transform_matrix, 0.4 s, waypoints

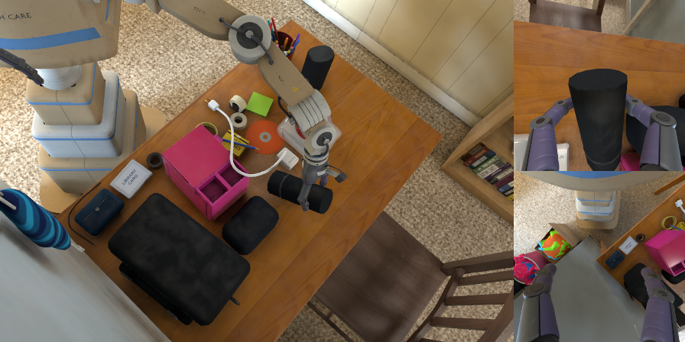R 282 37 434, 0 0 -100, 0 100 0, 126, tips 0 -74 146, 0 74 147. L 425 725 99, 39 12 -91, 72 -66 22, 61, tips 0 40 146, 0 -38 146. Camera 795 447 1189, -38 11 -92, 5 99 10
right matrix: -1.000 0.000 -0.002 0.282 0.000 1.000 -0.002 0.037 0.002 -0.002 -1.000 0.434; gripper: 0.126; thumb: 0.000 -0.074 0.146; index: 0.000 0.074 0.147
left matrix: 0.576 0.721 0.386 0.425 0.743 -0.658 0.120 0.725 0.340 0.218 -0.915 0.099; gripper: 0.061; thumb: 0.000 0.040 0.146; index: 0.000 -0.038 0.146

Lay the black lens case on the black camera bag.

right matrix: -1.000 0.000 -0.001 0.282 0.000 1.000 -0.001 0.037 0.001 -0.001 -1.000 0.434
left matrix: 0.534 0.729 0.428 0.444 0.739 -0.649 0.181 0.734 0.409 0.220 -0.885 0.152; gripper: 0.046; thumb: 0.000 0.013 0.140; index: 0.000 0.004 0.132
